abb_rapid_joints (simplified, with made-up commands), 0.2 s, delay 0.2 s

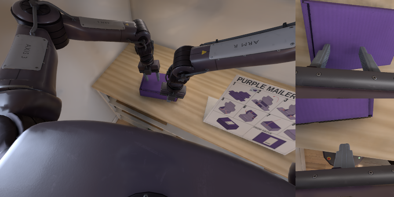R joints 114 11 -124 109 -55 13 2, 405 -25 111, 0 0 -100, 6 -100 0, 0. L joints 98 31 -113 87 -59 18 -27, 525 96 105, -4 -26 -96, 7 -96 26, 60. Torso joints 738. Base. Camera 117 17 630, 45 12 -88, 26 -97 0
T_ROB_R: MoveAbsJ [113.7,11.0,-124.1,109.0,-55.2,12.6,1.6], v10, fine, tool0;
T_ROB_R: g_MoveTo 0.0;
T_ROB_L: MoveAbsJ [98.1,31.0,-113.1,87.3,-59.5,17.6,-27.2], v10, fine, tool0;
T_ROB_L: g_MoveTo 60.2;
Set_torso [738.3];
Set_base [0.0,0.0,0.0];

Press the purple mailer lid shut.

T_ROB_R: MoveAbsJ [113.6,10.9,-124.1,108.5,-55.3,13.0,1.4], v10, fine, tool0;
T_ROB_L: MoveAbsJ [96.5,30.6,-113.6,86.1,-58.1,16.9,-28.1], v40, fine, tool0;
T_ROB_L: g_MoveTo 60.3;
Set_base [0.0,-0.2,0.0];
